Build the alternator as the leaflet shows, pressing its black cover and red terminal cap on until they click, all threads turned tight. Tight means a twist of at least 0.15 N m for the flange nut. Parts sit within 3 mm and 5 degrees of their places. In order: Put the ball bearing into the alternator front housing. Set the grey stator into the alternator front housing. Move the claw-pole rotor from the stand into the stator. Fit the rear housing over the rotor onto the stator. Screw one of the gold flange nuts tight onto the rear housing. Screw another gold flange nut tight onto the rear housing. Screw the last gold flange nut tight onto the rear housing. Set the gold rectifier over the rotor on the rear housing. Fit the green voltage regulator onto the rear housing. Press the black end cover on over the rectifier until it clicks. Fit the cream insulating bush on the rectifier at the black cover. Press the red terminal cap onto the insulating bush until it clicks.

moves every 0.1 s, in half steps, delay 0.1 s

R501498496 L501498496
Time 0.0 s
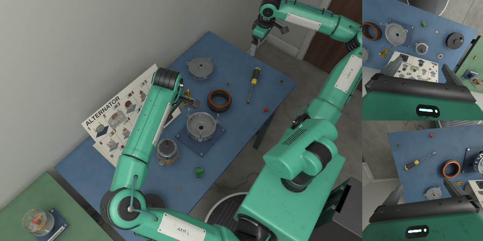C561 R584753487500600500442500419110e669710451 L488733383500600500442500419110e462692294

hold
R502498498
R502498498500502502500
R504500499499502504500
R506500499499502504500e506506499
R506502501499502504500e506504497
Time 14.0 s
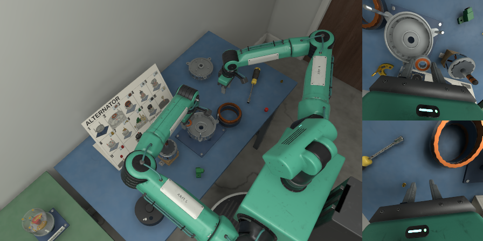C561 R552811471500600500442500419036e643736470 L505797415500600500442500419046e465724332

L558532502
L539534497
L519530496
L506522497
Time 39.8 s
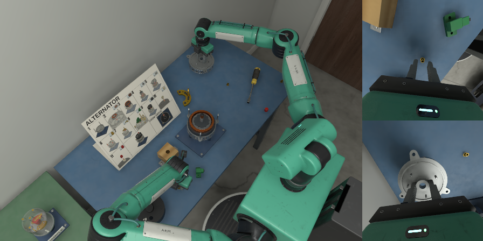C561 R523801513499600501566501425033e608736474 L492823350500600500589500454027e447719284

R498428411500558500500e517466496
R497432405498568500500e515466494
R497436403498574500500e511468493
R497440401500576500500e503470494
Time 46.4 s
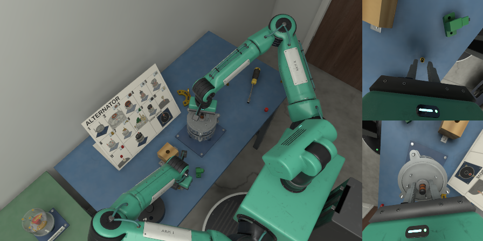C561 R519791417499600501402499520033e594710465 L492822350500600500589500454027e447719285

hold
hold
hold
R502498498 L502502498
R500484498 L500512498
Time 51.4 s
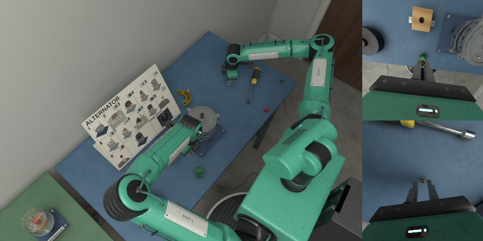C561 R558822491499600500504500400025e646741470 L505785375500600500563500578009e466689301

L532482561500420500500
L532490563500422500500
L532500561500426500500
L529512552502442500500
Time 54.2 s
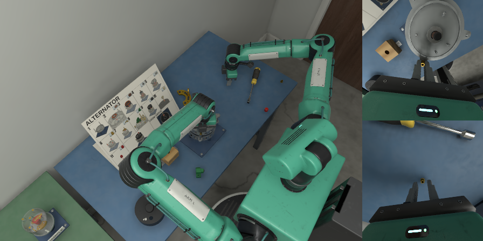C561 R558822491499600500504500400025e646741470 L516790398500600500600500495009e469703325

L502498498500614498500
L502498498500614498500
L504498499502614498500e488532502
L504498499502612498500
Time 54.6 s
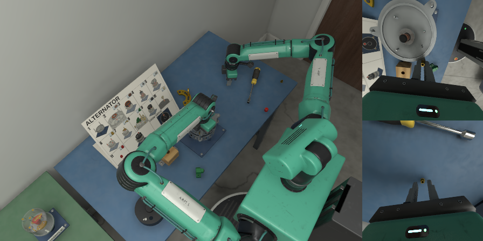C561 R558822491499600500504500400025e646741470 L516790398499600499565500424009e465711325

L504498499500612500500
L504498499500614500500
L504498499500614498500
L504498499500614498500e490528501
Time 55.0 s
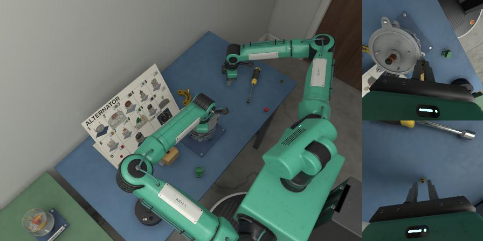C561 R558822491499600500504500400025e646741470 L516790399498600500488500401009e463717325

L504496499500612498500
L504496499500612500500
L504496499500614500500
L504496499500614498500e494524501
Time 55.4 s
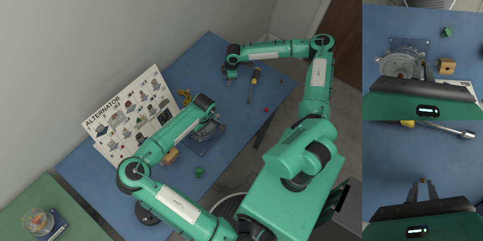C561 R558822491499600500504500400025e646741470 L516790399499600500419499442009e461722325

L502496498500610498500
L502496498500594500500
L502496498500572500500
L502496498500542500500
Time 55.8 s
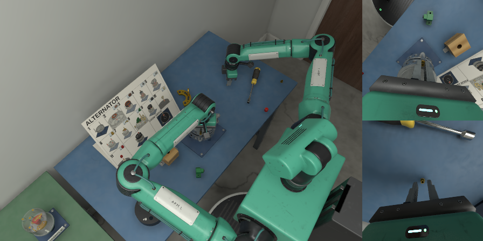C561 R558822491499600500504500400025e646741470 L516790399499600500401499511009e460727325

hold
hold
hold
L502496498502500498510
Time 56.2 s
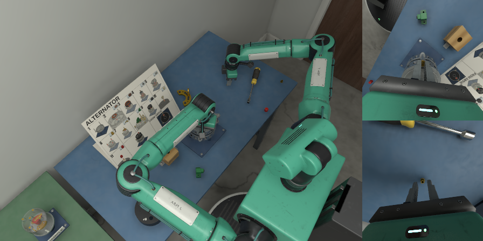C561 R558822491499600500504500400025e646741470 L516790399499600500403499522009e460728325

L502496498502500498509
L500496498500500500500
hold
L501498496500476500500
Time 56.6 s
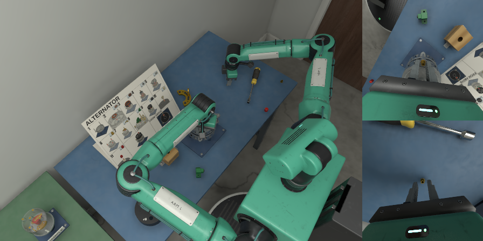C561 R559822491499600500504500400025e646741470 L517789399500600501403499522018e459728325

L501498496500432500500e504484501
L501498496500400500500
L500498498500388500500
L500498498500386500500
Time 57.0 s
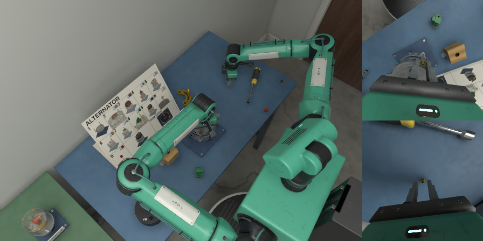C561 R558822491499600500504500400025e646741470 L517789399499600501405499470018e460725325

L501498496500388500500e508478501
L501498496500388500500
L503498496500388498500
L501498496500388500500e508476501
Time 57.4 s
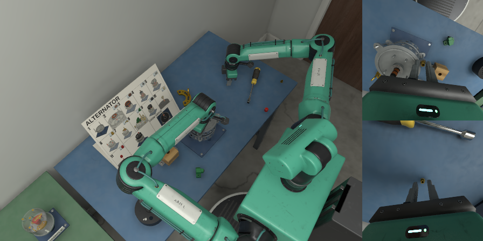C561 R558822491499600500504500400025e646741470 L517789399499600500458500409018e462720325

L501498496500388500500
L500498498500386500500
L500500498500386500500e512472500
L501498496500388500500
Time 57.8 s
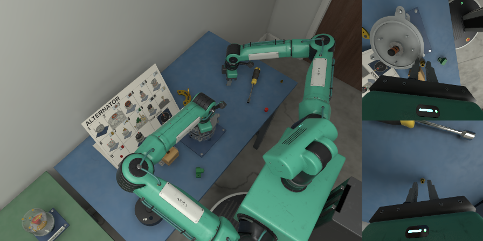C561 R558822491499600500504500400025e646741470 L517789399500600499539500408018e463715325

L501498496502388500500
L501498496500388500500
L501498496500388500500e518468502
L500498498500388500500
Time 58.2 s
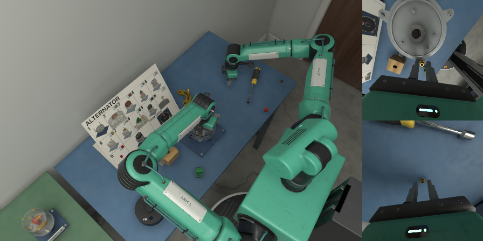C561 R558822491499600500504500400025e646741470 L517789399500600499594500467018e466709325

L502498498500388500500
L500498498500388500500e524464503
L498498498500386500500
L501498496500386500500
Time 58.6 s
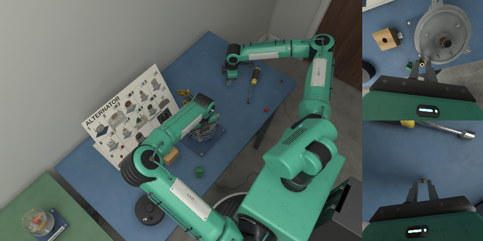C561 R558822491499600500504500400025e646741470 L517789399500600500588500547018e471701325

L503498496500388500500
L501498496500388500500
L500498498500388500500e543456508
L500500498500398500500
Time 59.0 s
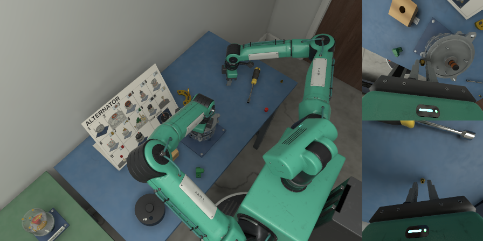C561 R558822491499600500504500400025e646741470 L517789399501600501524499597018e477692325

L500498498500416500500
L501498496500444500500
L499498496500474500500
hold
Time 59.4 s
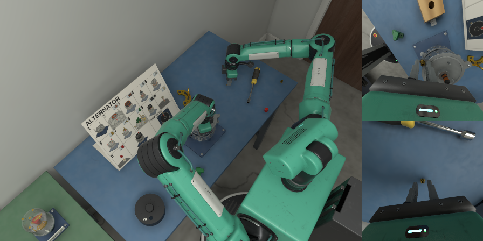C561 R559822491499600500504500400025e646741470 L517789399500600501471499596018e485684326

hold
L500498498500502500482
hold
hold
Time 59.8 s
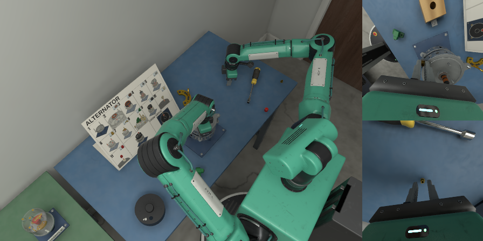C561 R558822491499600500504500400025e646741470 L517789399500600501471499596009e485684326

hold
L503498496500524500500
L503498496500570500500
L503498496500602500500
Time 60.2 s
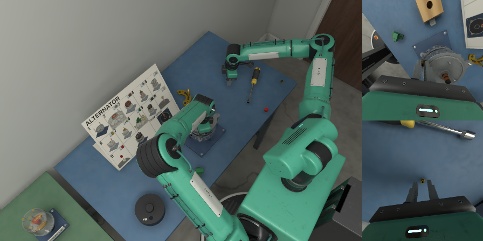C561 R558822491499600500504500400025e646741470 L517789399500600501484499599009e484685326

L502498498502612500500
L502496498502612500500
L502496498500614498500
L502496498500614498500
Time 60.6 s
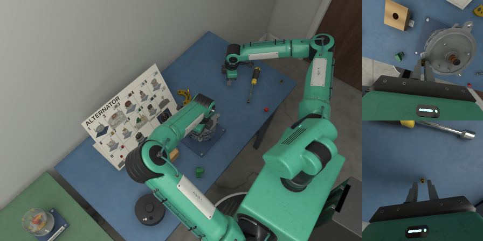C561 R558822491499600500504500400025e646741470 L516790399500600500561500579009e476694325

L502496498502614498500e474542501
L502496498502612498500
L502496498502612498500
L502496498502612498500
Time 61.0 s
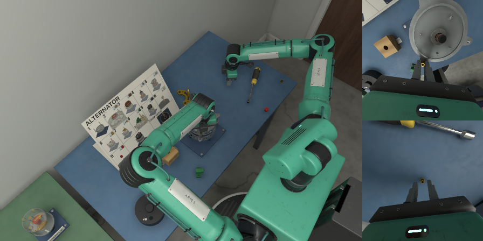C561 R558822491499600500504500400025e646741470 L516790399500600499600500509009e470703325

L502496498502614498500e482536502
L502496498500614498500
L502496498500612500500
L502494498502612498500
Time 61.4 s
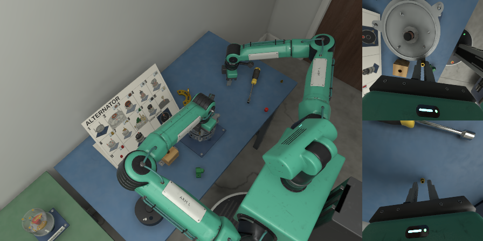C561 R558822491499600500504500400025e646741470 L516790399499600499573500432009e465710325

L502494498500612498500e488532502
L502494498500612500500
L502494498502614500500
L502494498500614498500e492526501
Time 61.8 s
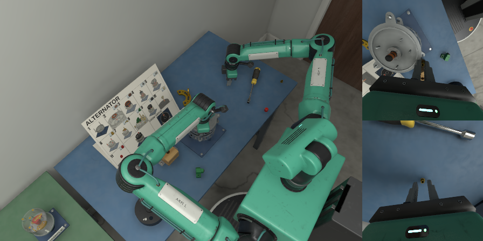C561 R558822491499600500504500400025e646741470 L516790399499600500499500400009e463717325

L502494498500612500500
L502494498500612500500
L502494498500612500500
L502494498502612500500e494524501
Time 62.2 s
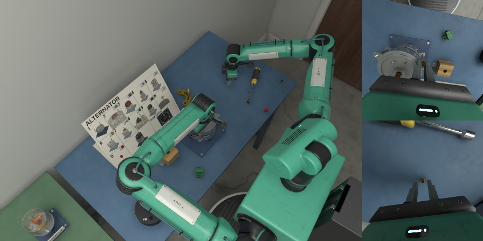C561 R558822491499600500504500400025e646741470 L516790399499600500425499433009e461722325

L502494498502614500500
L502494498500602500500
L502494498500584500500e500508502
L502494498500556500500
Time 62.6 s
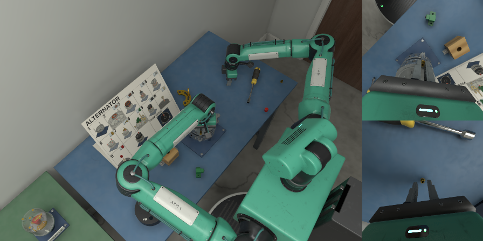C561 R558822491499600500504500400025e646741470 L516790399499600500400499505009e460727325

L502494498502526500500
hold
hold
L502494498500500500510
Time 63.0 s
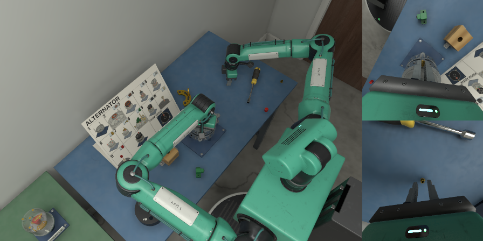C561 R558822491499600500504500400025e646741470 L516790399500600501403499523009e459728325

L502494498500500500509
L500496498500490500500
L501500496500452500500
L501500496500412500500
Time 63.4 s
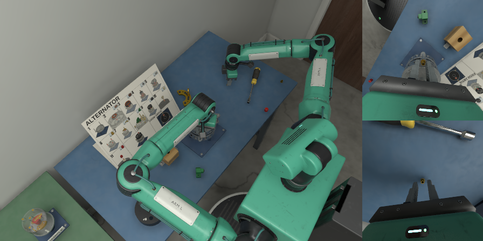C561 R559822491499600500504500400025e646741470 L517789399500600501401500517018e460727325

L501500496500392500500
L501500496500388500500
L500498498500388500500e506478501
L500498498500388500500
